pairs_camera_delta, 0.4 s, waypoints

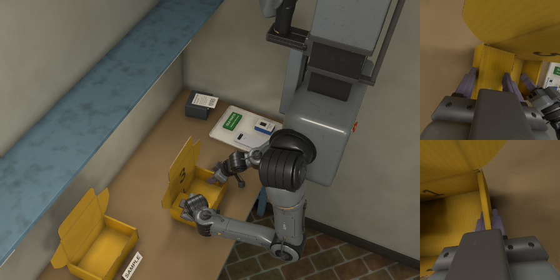R 5 169 1974, -52 39 76, 41 -67 62, 13. L -87 268 1799, -20 19 96, 39 -89 25, 60. Base. Camera 1603, 2 -67 -74

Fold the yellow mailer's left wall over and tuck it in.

R: position x=+0 y=+5 z=+5 rotation rx=+0.6 ry=-1.1 rz=+1.4 grip=-9 | L: position x=+2 y=-1 z=+0 rotation rx=-0.8 ry=-0.1 rz=+0.0 grip=-1
